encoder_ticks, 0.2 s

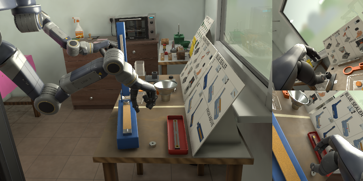R joints -26 34 36 88 4 -87 -40, 561 -133 132, 0 0 -100, 86 50 0, 37, tips 15 21 124, 23 73 125, 6 73 125, -10 40 66, -21 39 59. L joints 95 84 -133 121 -46 -53 124, 459 378 220, 68 17 -71, -69 -17 -70, 47, tips 15 -16 124, 23 -77 126, 6 -78 126, -10 -40 66, -22 -39 59. Torso joints 635. Base. Camera 511 -1008 554, 3 93 -37, 100 -6 -7
1755,2435,2455,3044,2091,1061,1597,37,15,21,124,23,73,125,6,73,125,-10,40,66,-21,39,59,3135,3002,535,3425,1522,1446,3459,47,15,-16,124,23,-77,126,6,-78,126,-10,-40,66,-22,-39,59,635,0,0,2048

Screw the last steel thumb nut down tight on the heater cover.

1846,2483,2457,2970,2143,1012,1436,37,15,21,124,23,72,125,6,73,125,-10,40,66,-21,39,59,3134,3002,534,3425,1522,1446,3459,46,15,-16,124,23,-78,126,6,-77,125,-10,-40,66,-21,-39,59,636,0,0,2048
